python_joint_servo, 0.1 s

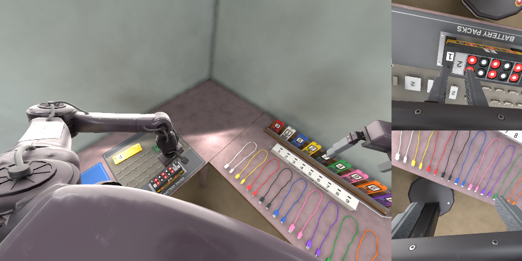R joints -19 129 25 116 -73 33 137, 417 -325 1256, 0 0 -100, 0 -100 0, 110. L joints 55 57 -88 111 -69 -26 25, 352 227 931, -1 -1 -100, -92 39 0, 24. Torso joints 909. Base. Head 20 54. Camera 123 25 1609, 54 20 -81, 34 -94 0
right.servo_j([-0.331, 2.258, 0.439, 2.030, -1.266, 0.575, 2.389])
right.gripper.move(0.110)
left.servo_j([0.964, 1.003, -1.543, 1.933, -1.203, -0.460, 0.440])
left.gripper.move(0.024)
torso.move(0.909)
base.move(0.000, 0.000, 0.000)
head.move(0.351, 0.950)

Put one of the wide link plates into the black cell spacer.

right.servo_j([-0.335, 2.260, 0.440, 2.026, -1.264, 0.576, 2.389])
left.servo_j([0.975, 0.982, -1.476, 1.848, -1.248, -0.412, 0.698])
left.gripper.move(0.050)
